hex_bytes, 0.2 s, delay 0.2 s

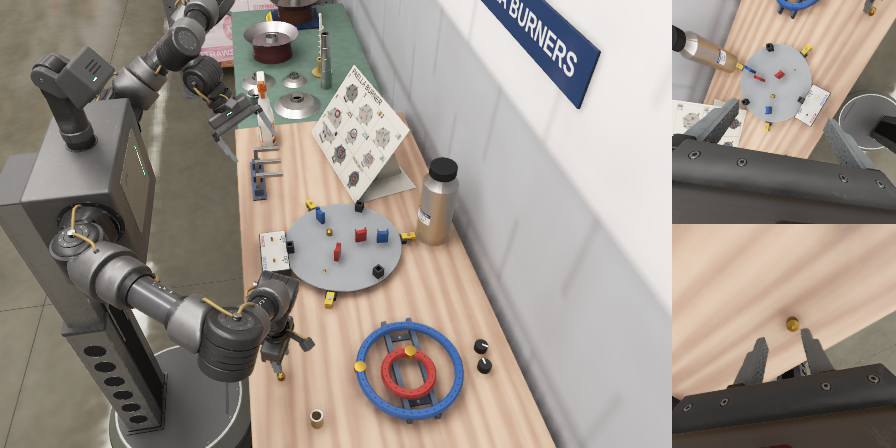R -152 1176 685, 0 100 0, -25 0 -97, 44. L -222 810 1091, 48 87 -14, -83 40 -39, 110. Base. Camera 2138, -1 71 70, 100 1 0

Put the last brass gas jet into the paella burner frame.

7F582882B81181162B9AB800800800800800800000800800800
